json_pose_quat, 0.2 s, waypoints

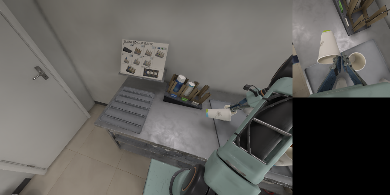R 530 -266 1038, 12 31 -94, 99 -14 8, 5. Base. Head 17 47. Camera -4 158 1570, 65 20 -73, 29 -96 0
{"arm": {"position": [0.530, -0.266, 1.038], "rotation": [0.077, -0.740, -0.652, -0.149], "gripper": 0.005}, "base": [0.000, 0.000, 0.000], "head": [0.297, 0.819]}

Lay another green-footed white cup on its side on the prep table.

{"arm": {"position": [0.516, -0.229, 0.988], "rotation": [0.141, -0.747, -0.615, -0.207], "gripper": 0.000}}
